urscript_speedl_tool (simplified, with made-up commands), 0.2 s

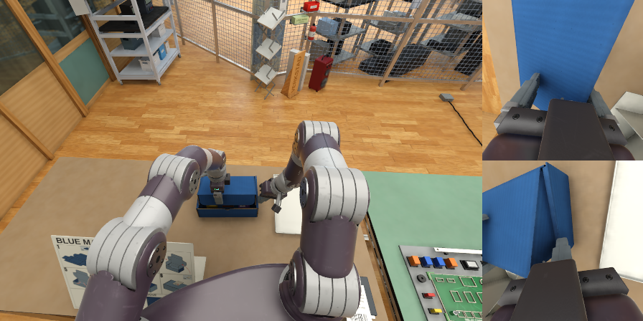R 81 822 474, -43 89 13, 90 43 6, 0. L -87 789 493, 0 100 8, 0 8 -100, 87. Base. Camera 910, 0 77 64, 100 0 0

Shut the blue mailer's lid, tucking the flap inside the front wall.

right: speedl(in_tool([0.000, 0.000, 0.000, 0.00, 0.00, 0.00]), a=5)
right: rq_move(255)
left: speedl(in_tool([0.004, 0.016, 0.017, 0.00, 0.00, 0.00]), a=5)
left: rq_move(21)
set_base([0.000, 0.000, 0.00])
